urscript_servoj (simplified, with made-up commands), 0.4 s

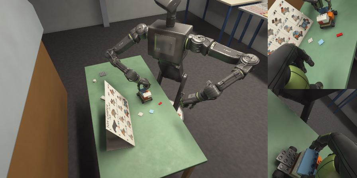R joints 53 38 -80 111 94 -79 -80, 271 -81 841, 2 0 -100, -84 55 -1, 57, tips 15 12 125, 24 85 125, 7 85 125, -10 42 56, -22 42 51. L joints 81 80 -95 109 119 -59 -68, 369 302 941, -1 -1 -100, -12 99 -1, 25, tips 16 -19 124, 15 -74 125, 6 -44 74, -10 -40 66, -22 -39 59. Torso joints 456. Base. Camera 1105 407 1773, -59 -41 -69, -53 84 -5
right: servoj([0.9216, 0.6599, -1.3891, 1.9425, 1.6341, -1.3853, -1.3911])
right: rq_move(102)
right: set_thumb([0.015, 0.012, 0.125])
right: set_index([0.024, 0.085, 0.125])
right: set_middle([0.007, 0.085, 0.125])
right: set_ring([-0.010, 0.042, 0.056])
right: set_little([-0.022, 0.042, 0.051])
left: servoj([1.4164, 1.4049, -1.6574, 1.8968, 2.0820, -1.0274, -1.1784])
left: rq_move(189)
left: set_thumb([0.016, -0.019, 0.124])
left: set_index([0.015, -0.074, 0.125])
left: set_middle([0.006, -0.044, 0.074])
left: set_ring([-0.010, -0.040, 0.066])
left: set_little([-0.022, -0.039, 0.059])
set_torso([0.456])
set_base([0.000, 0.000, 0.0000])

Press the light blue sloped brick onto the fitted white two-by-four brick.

right: servoj([0.9151, 0.6593, -1.3925, 1.9340, 1.6284, -1.3803, -1.4003])
right: rq_move(142)
right: set_thumb([0.019, 0.047, 0.116])
right: set_index([0.022, 0.066, 0.123])
right: set_middle([0.006, 0.066, 0.121])
right: set_ring([-0.010, 0.043, 0.055])
left: rq_move(190)
left: set_index([0.015, -0.073, 0.125])
left: set_little([-0.021, -0.039, 0.059])
